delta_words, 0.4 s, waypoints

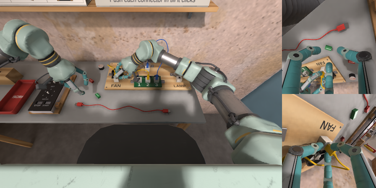R -136 460 457, -72 69 1, -69 -72 0, 19, tips 0 -24 145, 14 5 144, -13 4 145. L -277 403 321, 21 98 0, -98 21 0, 44, tips 0 30 147, 26 -15 147, -26 -14 146. Base. Head 0 54. Camera 514, 0 82 58, 100 0 0

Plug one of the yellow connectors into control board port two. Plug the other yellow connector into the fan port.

R right 1 down 3 tipright 1 close 15t500500500i481493490m519493489 L away 1 tipaway 0 open 1t500500500i500500500m500500500 B500501500 E499499
